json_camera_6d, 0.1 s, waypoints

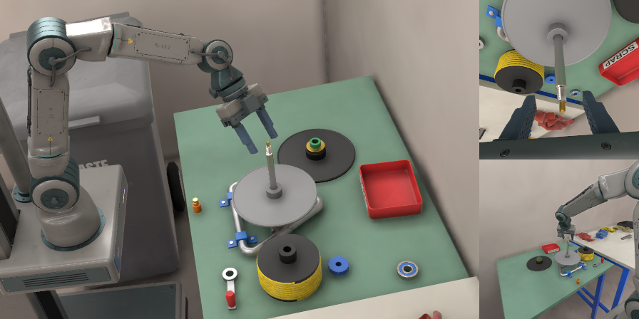R 52 -43 1721, 49 84 24, 70 -54 46, 56. Camera 1379, -12 -73 -68
{"arm": {"position": [0.052, -0.043, 1.721], "rotation": [-0.519, 0.060, 0.853, 0.701, -0.542, 0.464], "gripper": 0.056}}

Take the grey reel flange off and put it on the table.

{"arm": {"position": [0.057, -0.002, 1.781], "rotation": [-0.374, 0.084, 0.924, 0.802, -0.471, 0.367], "gripper": 0.056}}
